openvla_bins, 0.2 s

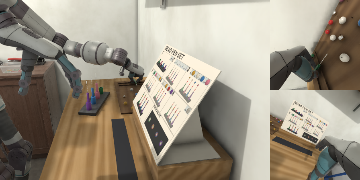R -224 -2 536, 0 93 36, 100 0 -1, 119, tips 21 -14 152, 30 130 154, 6 130 155. L 2 -63 1384, -11 56 82, -98 9 -19, 0, tips 21 -43 153, 24 -71 155, 9 -54 82. Base. Camera 482, -1 -93 -37

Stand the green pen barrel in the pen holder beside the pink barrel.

128 128 128 128 128 128 255 128 128 128 128 128 128 128 128 128 121 108 117 114 124 124 1 128 128 128 128 128 128 128 128 128 128 128 128
